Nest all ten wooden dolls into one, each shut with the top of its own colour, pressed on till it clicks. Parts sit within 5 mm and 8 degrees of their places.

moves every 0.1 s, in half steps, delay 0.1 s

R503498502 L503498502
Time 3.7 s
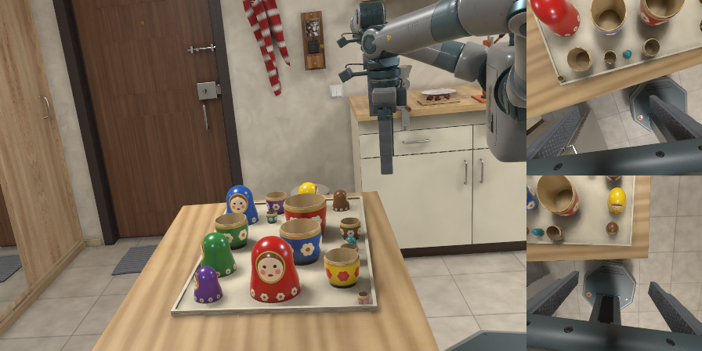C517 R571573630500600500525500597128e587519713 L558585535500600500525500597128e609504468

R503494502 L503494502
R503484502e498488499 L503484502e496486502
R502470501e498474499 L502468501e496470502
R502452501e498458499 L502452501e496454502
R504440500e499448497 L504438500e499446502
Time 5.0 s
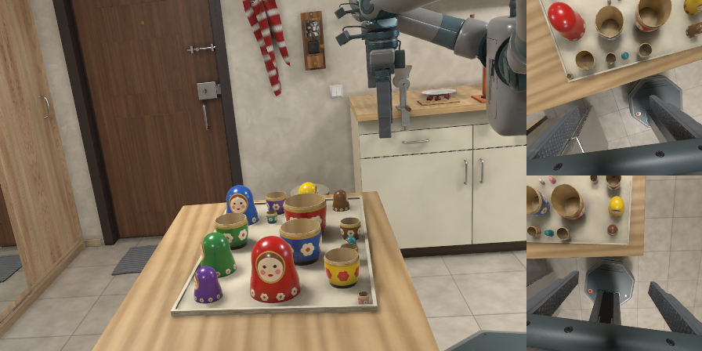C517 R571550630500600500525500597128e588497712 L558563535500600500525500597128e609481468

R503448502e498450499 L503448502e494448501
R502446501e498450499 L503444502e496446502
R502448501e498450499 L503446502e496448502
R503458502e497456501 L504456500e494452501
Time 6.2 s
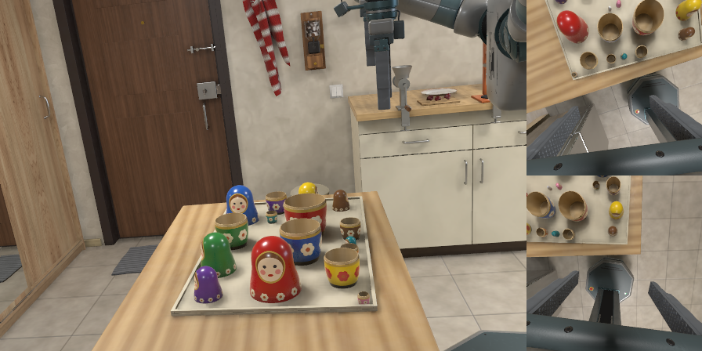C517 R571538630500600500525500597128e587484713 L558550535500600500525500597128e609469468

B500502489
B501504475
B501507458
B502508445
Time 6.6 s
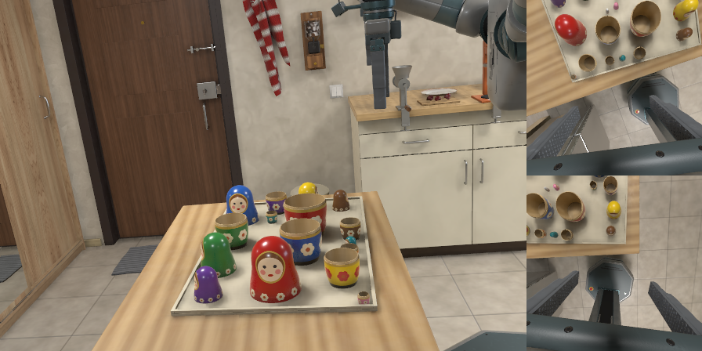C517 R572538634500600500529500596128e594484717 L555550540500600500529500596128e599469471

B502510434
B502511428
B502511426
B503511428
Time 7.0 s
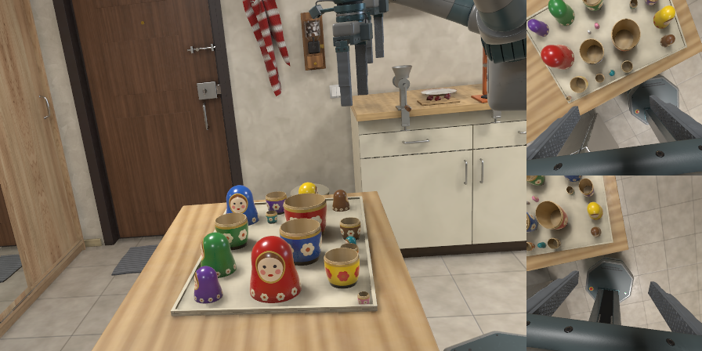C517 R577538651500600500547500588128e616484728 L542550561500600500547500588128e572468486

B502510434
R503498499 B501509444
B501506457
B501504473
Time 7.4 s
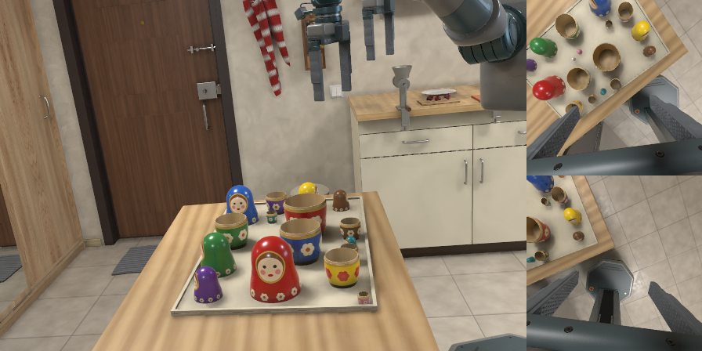C517 R585538665500600500562500578128e635484733 L534550583500600500562500578128e552468502

B501501488
hold
hold
hold
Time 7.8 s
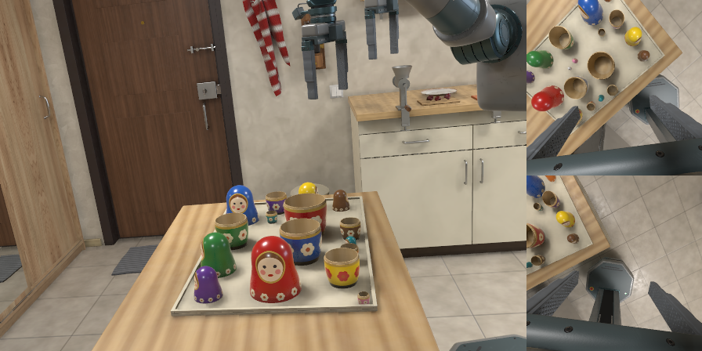C517 R587538667500600500565500576128e637484734 L533550587500600500565500576128e550469505

hold
L500498500
L494500501501500503500
L486502500502500504500
L476506501505500508500
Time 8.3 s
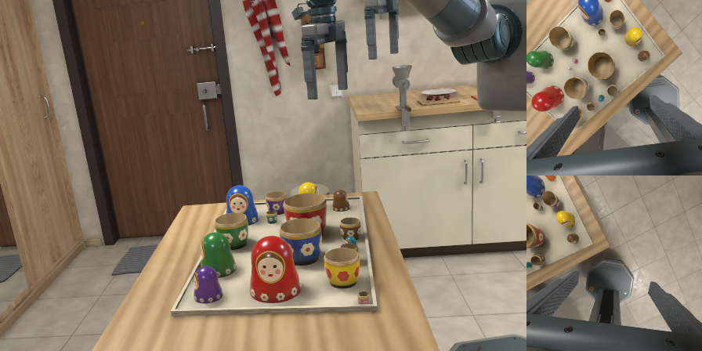C517 R587538667500600500565500576128e637484734 L533550587500600500565500576128e550469504

L464508500506502509500e499508494
L454508501508502513500e500508493
L445508505511506517500e502510489
L436506506512510522500e501514487
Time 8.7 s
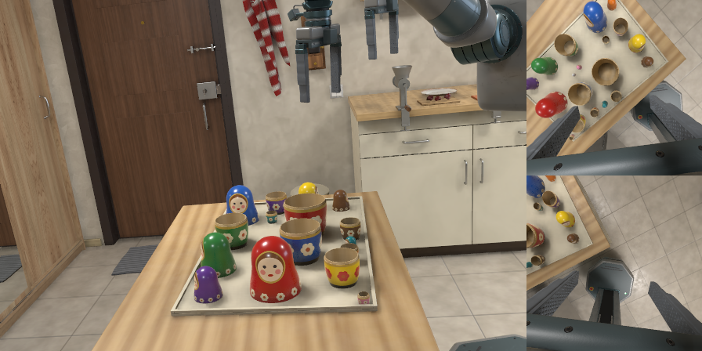C517 R587538667500600500565500576128e637484734 L526552587495600504565500576128e550471503

L429502511514516526500e503516485
L420498517515520531500e505514482
L415492521518526535500e506516480
L410484525519530541500e507520478
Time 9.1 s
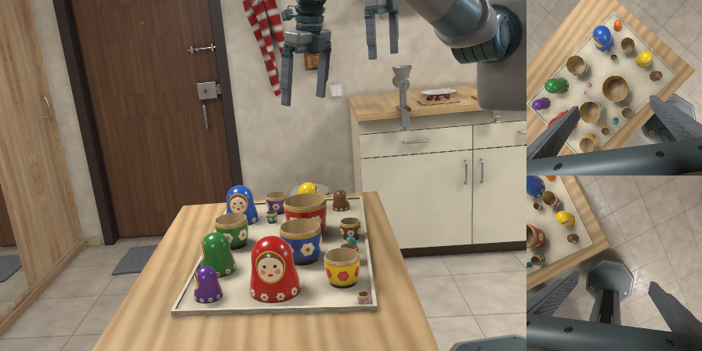C517 R587538667500600500565500576128e637484734 L513553589481597513572504570128e551473499

L407478526518536545500e508522477
L406470527515540550500e509524475
L405464529512544555500e508522477
L409456529511546560500e508528477
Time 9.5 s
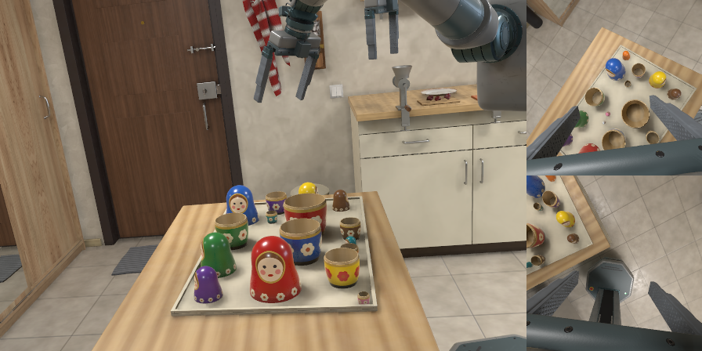C517 R587538667500600500565500576128e637484734 L497549594462588529582518554128e552477495

L414450530509550563500e509528475
L423444531504552567500e507532474
L433440533502556570500e506538473
L447438535497558574500e505540474
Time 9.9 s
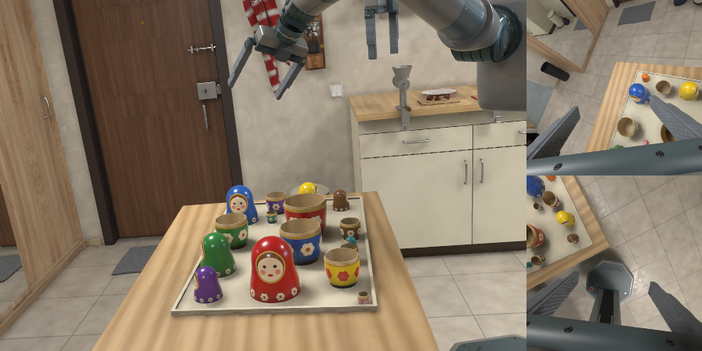C517 R587538667500600500565500576128e638484734 L482542599444569546583546531128e554482490

L462438537495560578500e504544476
L479442539490562582500
L497448541486564584500
L518454542482566586500
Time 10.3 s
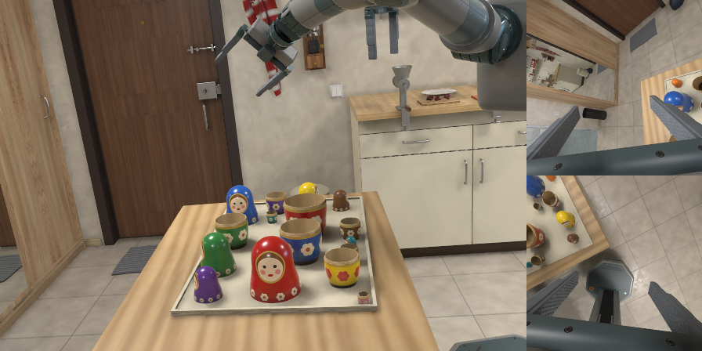C517 R587538667500600500565500576128e638484734 L476532605438545565560580503128e556488486

L537464543480566590500
L557472544479568591500
L576476544479570596500
L595476545477574602500
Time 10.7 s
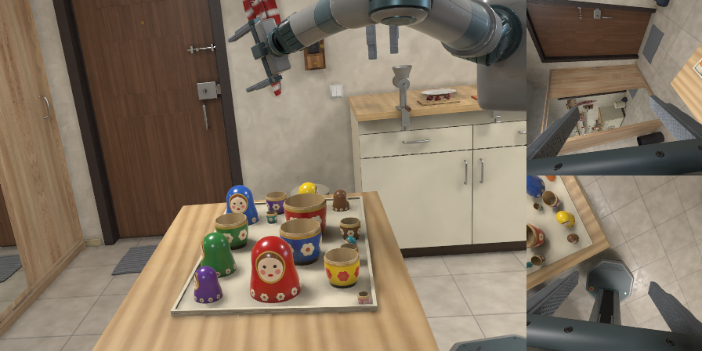C517 R587538667500600500565500576128e638484734 L481527612450524583509597478128e556497482

L613484540476574606500
L622498532477576609500
L627518521477576609500
L619534508476574606500e489546498
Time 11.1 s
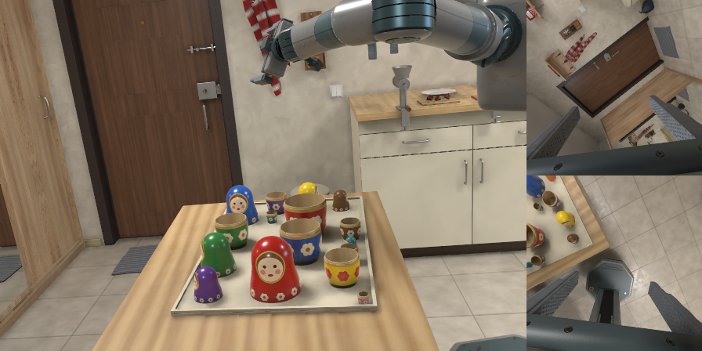C517 R587538667500600500565500576128e638484734 L499525619478514597442578476128e556504480

L599550495476570604500e486544503
L575562484476566599500e482548505
L551576473474564595500e475550513
L532588466473562590500e474546514
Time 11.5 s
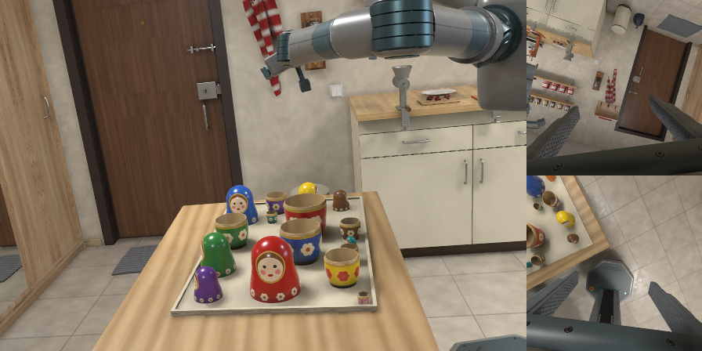C517 R587538667500600500565500576128e638485734 L514533618507523597404528500128e554511480

L517598456471560586500e470548516
L502604449468558582500e473544520
L490606441465556575500e470542521
L479606434463554571500
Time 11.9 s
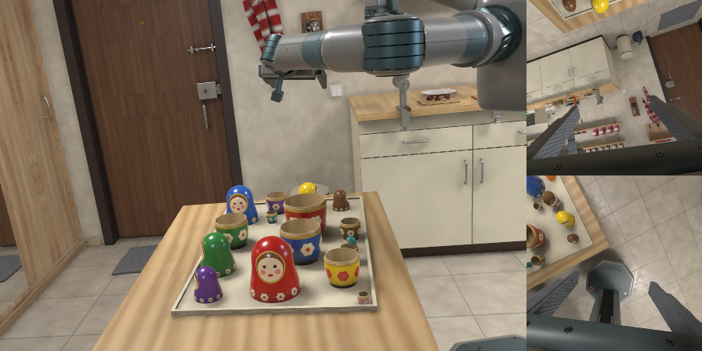C517 R587538667500600500565500576128e638484734 L516549611522546586408482533128e550517483

L466602428460552565500
L457594422459550559500
L448586419458546554500
L445576416457542548500
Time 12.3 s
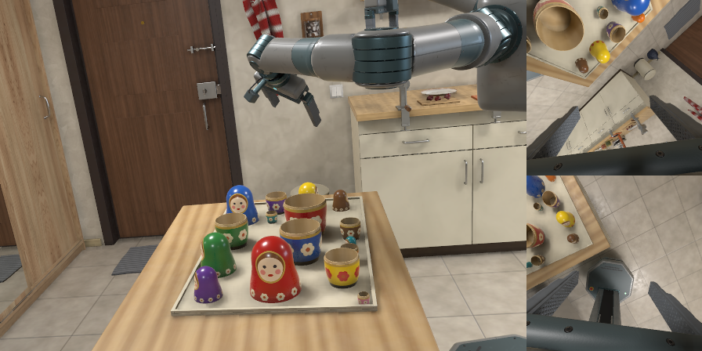C517 R587538667500600500565500576128e638484734 L510567599523571566433462564128e546522487

L440566416457538544500e472522525
L442554417458536539500e474518526
Re497500498 L441542419459534533500e475512527
L444532421460530529500
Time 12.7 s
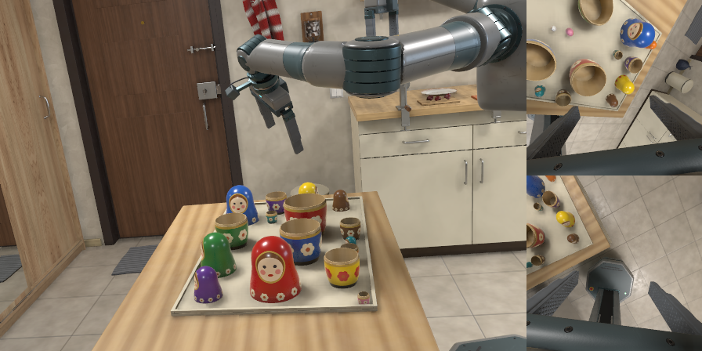C517 R587538667500600500565500576128e638484734 L500578585516589543460466585128e543525490

L446524425462526525500
L449516429461524523500
L458510437466520519500
L462504444471516515500
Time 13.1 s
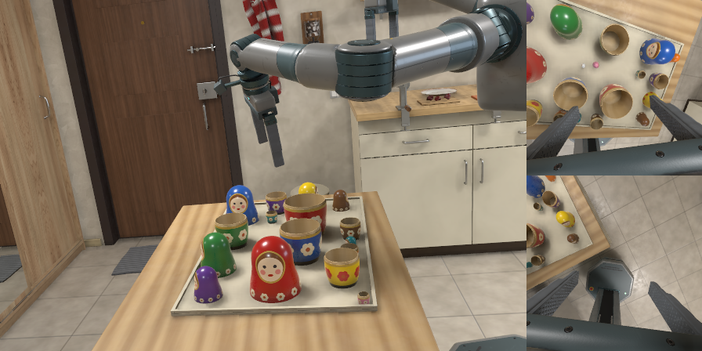C517 R587538667500600500565500576128e638484734 L491582572508598521478481596128e540526494

L468500450474514511500
L473498457477512509500
L480496465481508507500
L484494473487506506500
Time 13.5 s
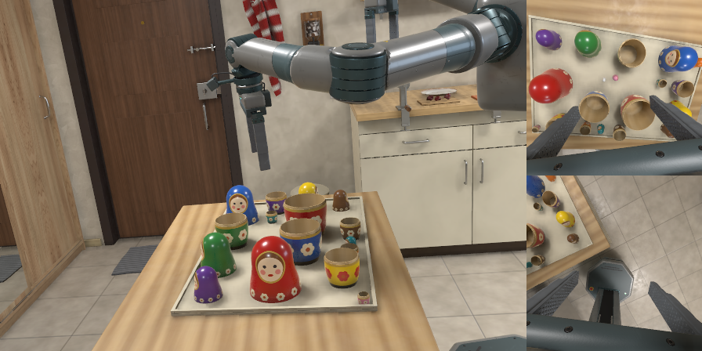C517 R587538667500600500565500576128e638484734 L485583564502600506487495599128e538527496

L490494482490504505500
hold
L500496496
hold
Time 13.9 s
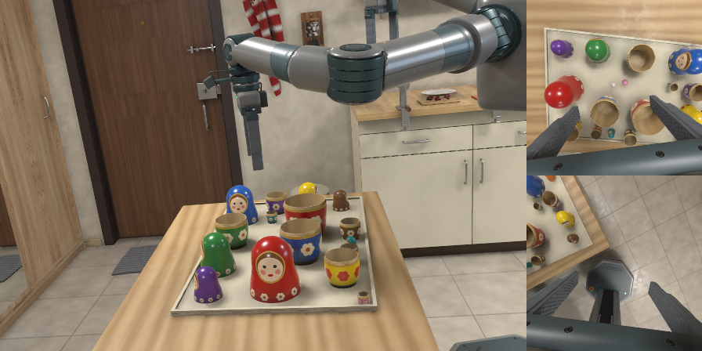C517 R587538667500600500565500576128e638484734 L483582561500600500489500599128e537527496

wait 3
L506496502
hold
hold
L504496500
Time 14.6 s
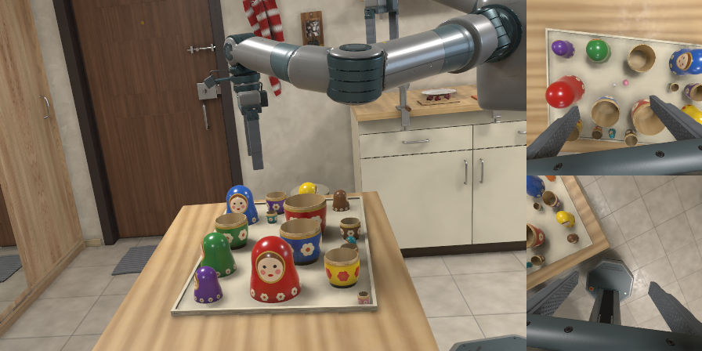C517 R587538667500600500565500576128e638484734 L483582561500600500489500599128e537527496

L504496500
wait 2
L504528500500500500460
L504560500500500500460
L506600499500500500460
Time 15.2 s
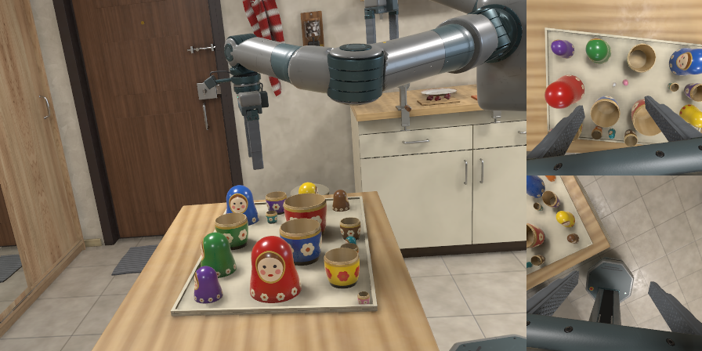C517 R587538667500600500565500576128e638484734 L483586561500600500489500599088e538528496

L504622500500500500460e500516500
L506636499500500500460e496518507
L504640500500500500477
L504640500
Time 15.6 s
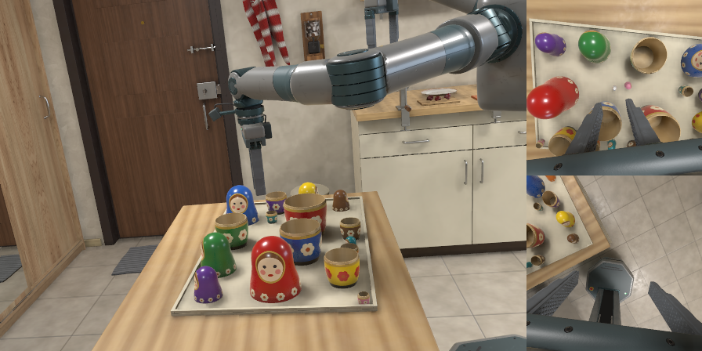C517 R587538667500600500565500576128e638484734 L483608561501600500489500599029e538531496

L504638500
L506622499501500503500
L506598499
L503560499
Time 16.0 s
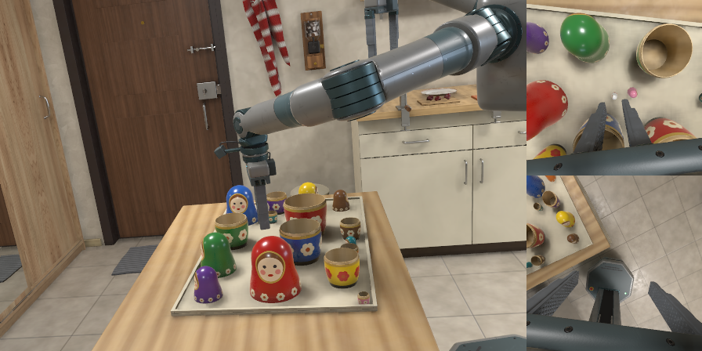C517 R587538667500600500565500576128e638484734 L484629561501600500489500599029e536536499

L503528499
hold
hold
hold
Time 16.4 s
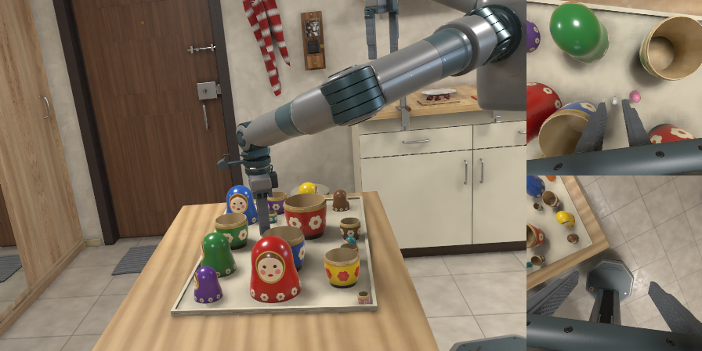C517 R587538667500600500565500576128e638484734 L484633561500600500489500599029e536538499

hold
L500486507500492500500
L497478512500482500500
L495476516500470500500
L497482512500462500500
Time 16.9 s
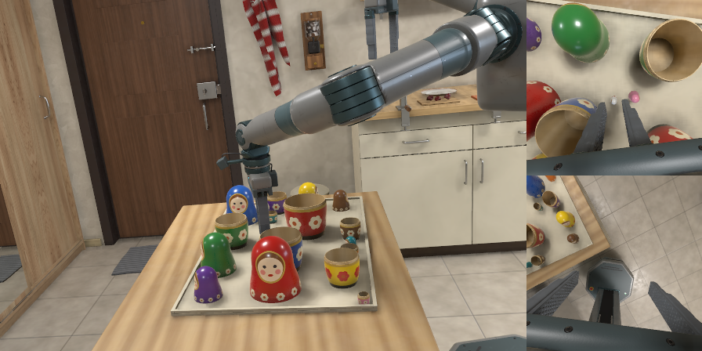C517 R587538667500600500565500576128e638484734 L483631562500600500483500599029e536538500

L500488507500456500500
L501492503500454500500
L502494501500454500500
L502494501500454500500
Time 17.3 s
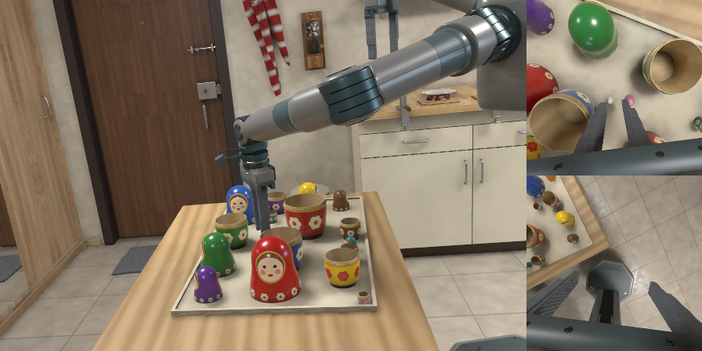C517 R587538667500600500565500576128e638484734 L482630563500600500459500591029e535538501

L503496502500454500500
L503496502500452500500
L503498499500452500500
L503498499499454502500
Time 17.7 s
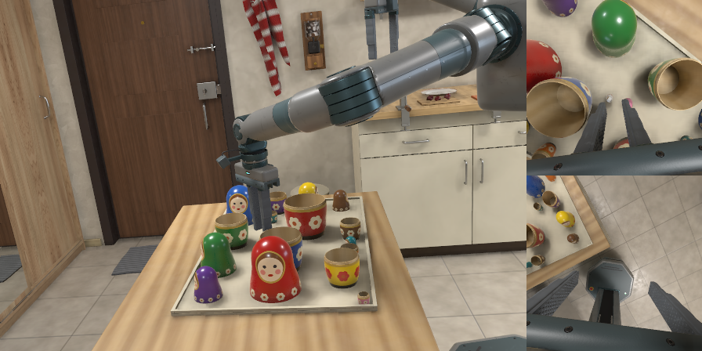C517 R587538667500600500565500576128e638484734 L482630564500600500436500577029e535538501

L503498499499454502500
L503498499500454500500
L503498499500454500500
L504498498500454500500
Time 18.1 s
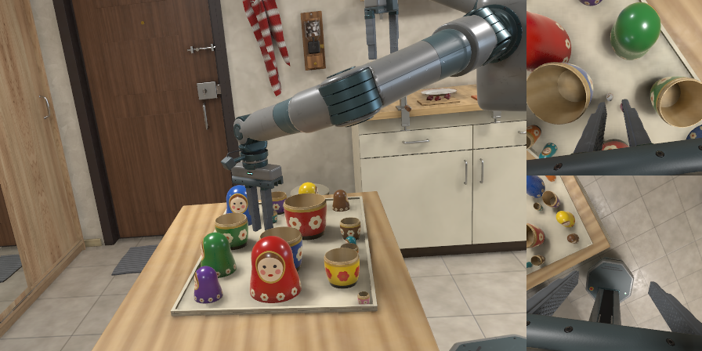C517 R587538667500600500565500576128e638484734 L482630564500600500418500557029e535538501

L506500499500454500500
L504500498500454500500
L504500498500454500500
L504502498499454502500
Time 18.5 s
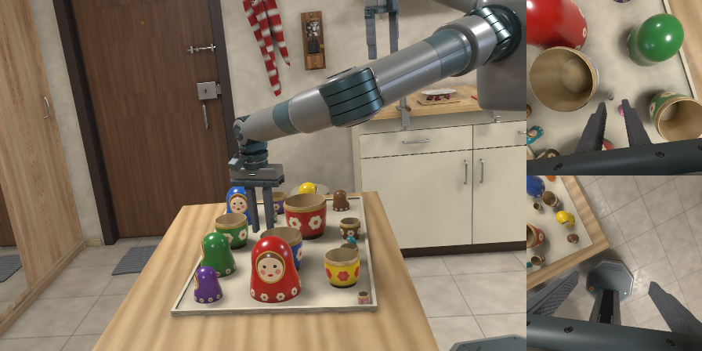C517 R587538667500600500565500576128e638484734 L483630563501600500406501534029e535539500

L504502498499454502500
L505504496502454501500
L507510493502458501500
L508514488500464500500
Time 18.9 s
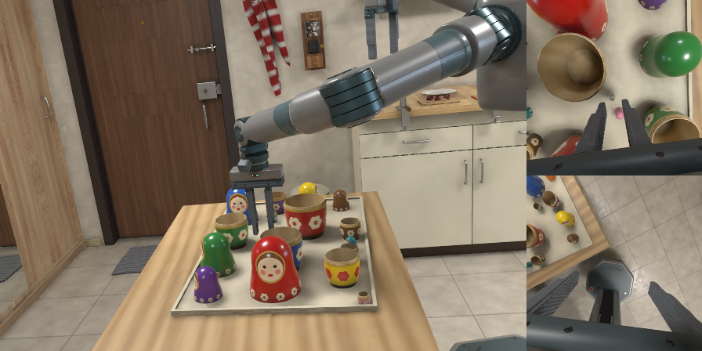C517 R587538667500600500565500576128e638484734 L483631563500600500400500507029e536539500

L508512491500478500500
hold
hold
hold
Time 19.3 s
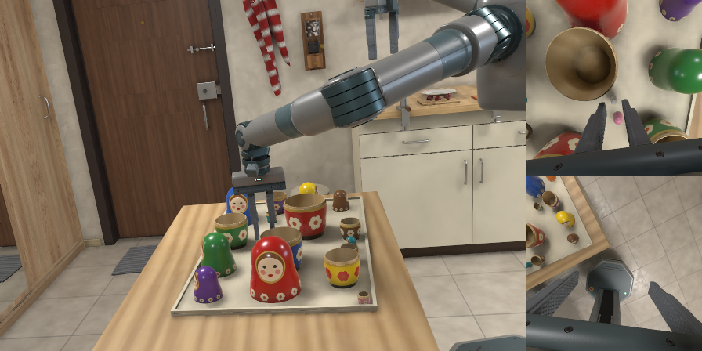C517 R587538667500600500565500576128e638484734 L484633561500600500400500495029e536539499

hold
L503498499
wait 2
L503512499
L503528499
L504540500
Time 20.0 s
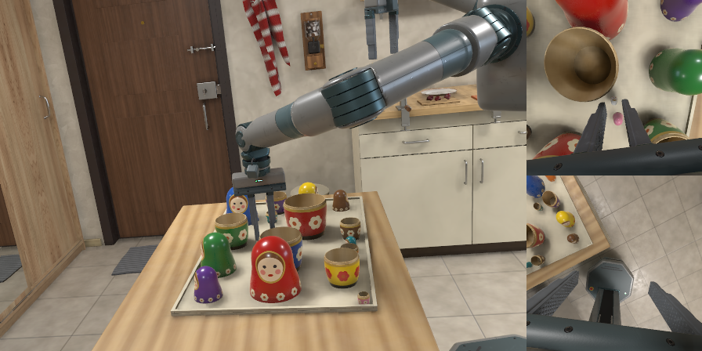C517 R587538667500600500565500576128e638484734 L484635561500600500400500495029e536540500

L504538500
L502526501
L503512499
hold
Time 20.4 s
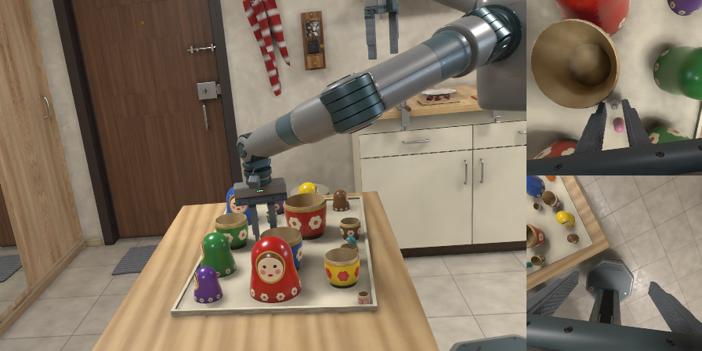C517 R587538667500600500565500576128e638484734 L484641561500600500400500495029e536542501

hold
hold
L502496501500500500471
hold
hold
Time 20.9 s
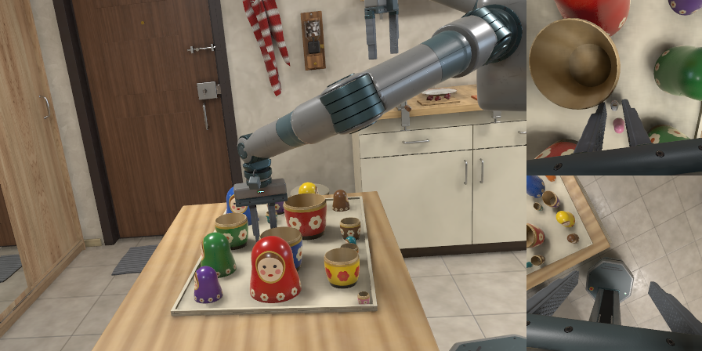C517 R587538667500600500565500576128e638484734 L484641561500600500400500495012e536542501

hold
L504494500
L504470500
L504440498
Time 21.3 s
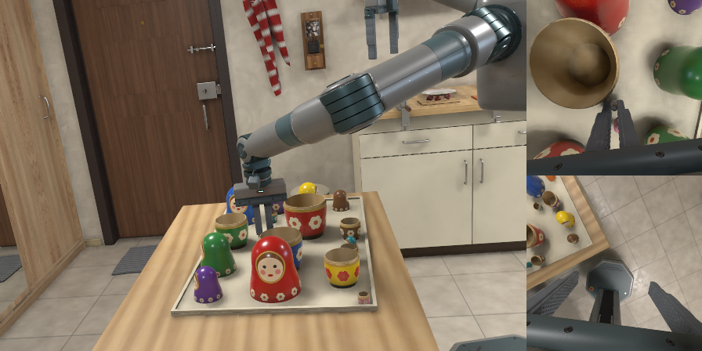C517 R587538667500600500565500576128e638484734 L484640561500600500400500495012e536542501

L504404498
L506380494
L512368489
L519370479
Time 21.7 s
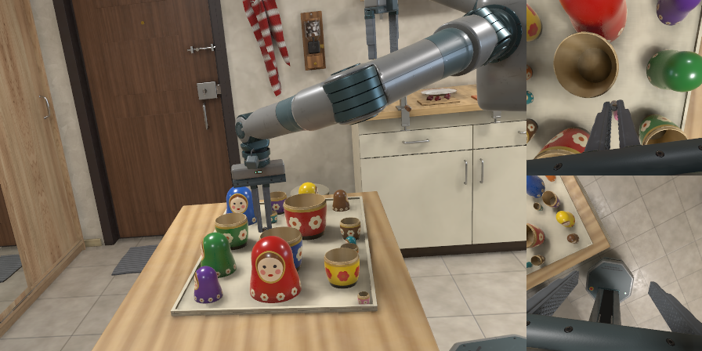C517 R587538667500600500565500576128e638484734 L484623561500600500400500495012e538535497

L531392460
L544416443
L561448420
L572472404
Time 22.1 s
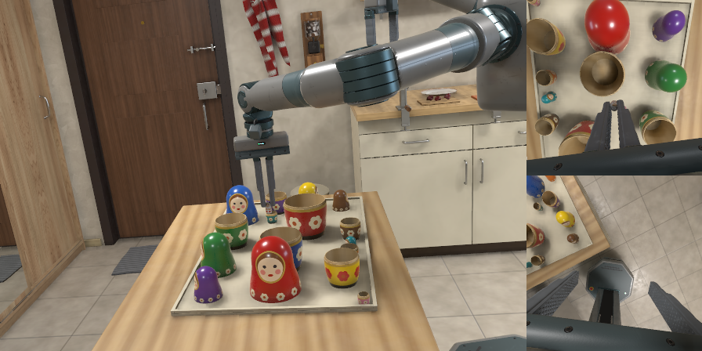C517 R587538667500600500565500576128e638484734 L490607552500600500400500495012e545525488

L581490393e582428429
L582498389e588428433
L583504390e592432438
L583508390
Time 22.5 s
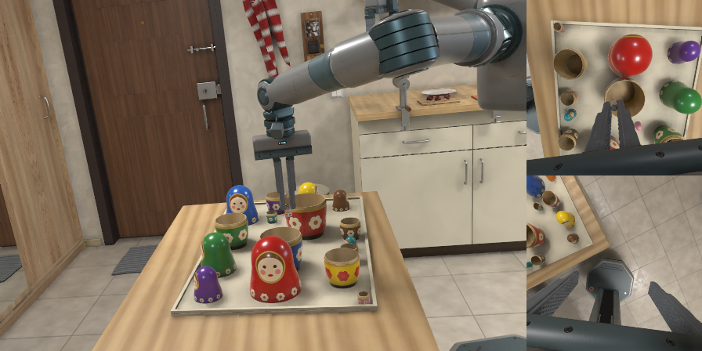C517 R587538667500600500565500576128e638484734 L503607534500600500400500495012e560512476

L582512391
L582516391
L581518390
L582522391e582452472
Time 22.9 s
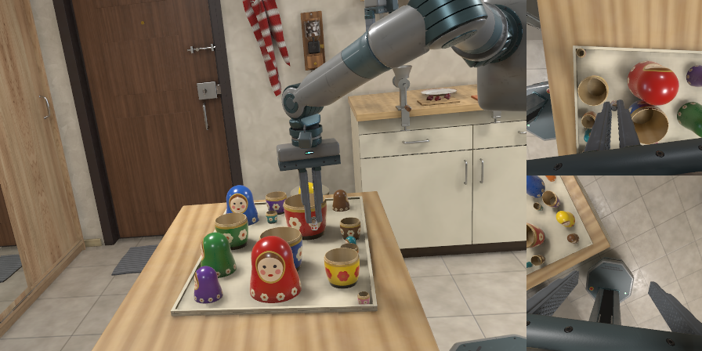C517 R587538667500600500565500576128e638484734 L516610516500600500400500495012e575501469

L580528392
L578538398
L568558410
L556576429
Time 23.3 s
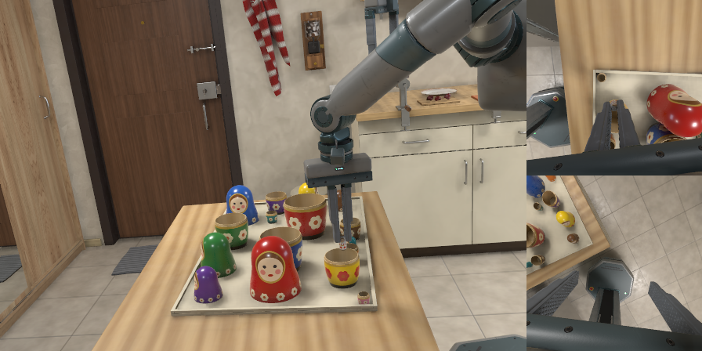C517 R587538667500600500565500576128e638484734 L529616499500600501400500495012e586495466

L536584452e487524499
L521578471e476532501
L510552488
hold
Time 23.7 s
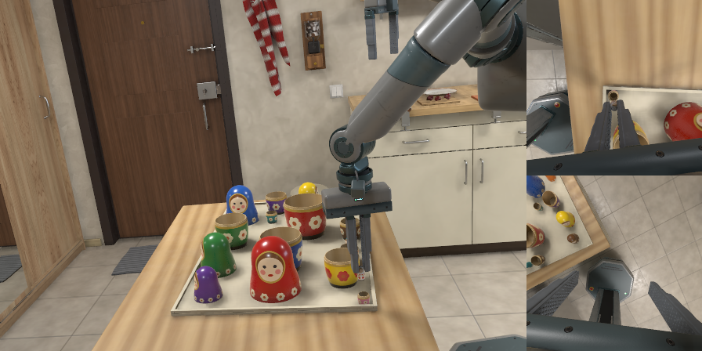C517 R587538667500600500565500576128e638485734 L533629492501600500400501495012e584499466

L504506500
hold
L504498500
hold
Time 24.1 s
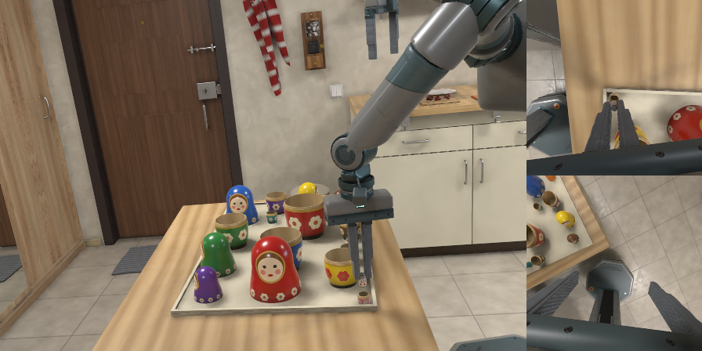C517 R587538667500600500565500576128e638484734 L533630492500600500400500495012e584499466

L503508499
L503524499
L503538499
L503542499
